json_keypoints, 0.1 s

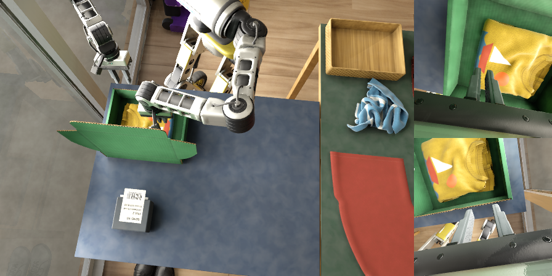R 408 -51 156, 11 27 -96, 63 -77 -14, 35. L 405 154 122, -4 7 -100, 63 -77 -8, 9. Base. Camera 576 561 1220, -20 -21 -96, -71 71 0
{"right": {"points": [395.2, -83.6, 270.5, 391.2, -30.5, 159.6, 425.3, -72.2, 151.8]}, "left": {"points": [409.6, 145.2, 241.9, 414.5, 142.6, 121.1, 395.9, 165.2, 123.4]}, "base": [0.0, 0.0, 0.000]}

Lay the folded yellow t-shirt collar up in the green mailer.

{"right": {"points": [395.2, -83.8, 270.5, 391.1, -30.5, 159.6, 425.3, -72.3, 151.7]}, "left": {"points": [416.2, 134.3, 220.0, 416.0, 136.5, 99.6, 403.1, 152.1, 101.6]}, "base": [-0.3, 0.0, 0.000]}
